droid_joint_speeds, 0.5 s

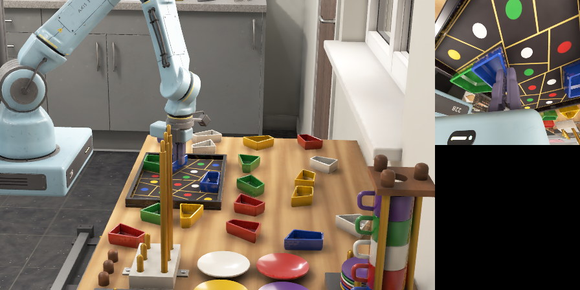R joints -23 39 -29 128 40 29 62, 453 0 40, -2 1 -100, 91 -42 -2, 3. Torso joints 513. Base. Camera 633 -1724 678, -5 94 -33, 100 5 1

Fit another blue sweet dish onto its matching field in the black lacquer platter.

[0.03, 0.03, 0.04, 0.00, 0.05, -0.04, -0.02, 1.00, 0.000, 0.000, 0.000, 0.000]
